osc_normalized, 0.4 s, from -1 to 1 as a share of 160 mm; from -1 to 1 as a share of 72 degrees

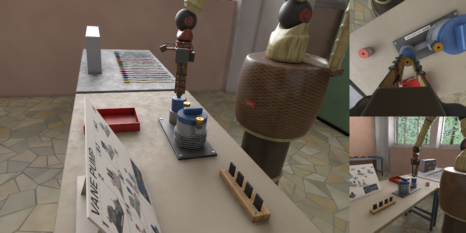R 486 -154 162, 1 0 -100, 64 77 1, 24. Base. Camera 1084 655 515, -53 -73 -43, -83 56 7

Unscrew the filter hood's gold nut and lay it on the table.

[-0.003, 0.000, 0.001, -0.003, -0.001, 0.045, 0.48, 0.000, 0.000, 0.000]
